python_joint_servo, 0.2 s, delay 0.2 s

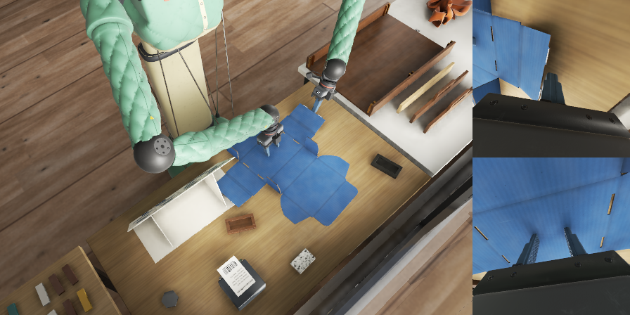R joints 70 17 -117 104 51 -65 91, 557 83 16, 14 3 -99, -20 98 0, 50. L joints 55 71 -103 113 74 -34 52, 513 359 24, 7 -40 -91, -17 90 -41, 0. Torso joints 902. Base. Camera 1163 -440 1333, -43 25 -87, 57 82 -5
right.servo_j([1.220, 0.299, -2.049, 1.823, 0.891, -1.129, 1.597])
right.gripper.move(0.050)
left.servo_j([0.962, 1.243, -1.797, 1.979, 1.290, -0.586, 0.913])
left.gripper.move(0.000)
torso.move(0.902)
base.move(0.000, 0.000, 0.000)

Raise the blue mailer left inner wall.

right.servo_j([1.216, 0.300, -2.050, 1.817, 0.889, -1.122, 1.595])
left.servo_j([0.950, 1.242, -1.789, 1.971, 1.360, -0.534, 0.855])
